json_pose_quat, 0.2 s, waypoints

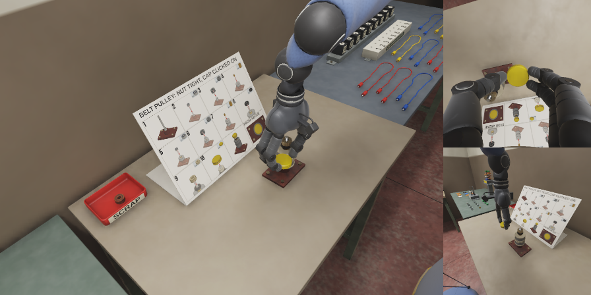R 554 -162 149, 1 1 -100, 35 94 1, 40, tips 0 -32 176, 15 30 178, -15 30 178. Base. Camera 277 385 743, 49 -55 -67, -78 -62 -7
{"arm": {"position": [0.554, -0.162, 0.149], "rotation": [0.004, 0.178, 0.984, 0.005], "gripper": 0.040, "thumb": [0.000, -0.032, 0.176], "index": [0.015, 0.030, 0.178], "middle": [-0.015, 0.030, 0.178]}, "base": [0.000, 0.000, 0.000]}

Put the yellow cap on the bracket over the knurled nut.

{"arm": {"position": [0.571, -0.202, 0.181], "rotation": [0.004, 0.178, 0.984, 0.000], "gripper": 0.025, "thumb": [0.000, -0.028, 0.175], "index": [0.015, 0.028, 0.177], "middle": [-0.015, 0.027, 0.177]}}
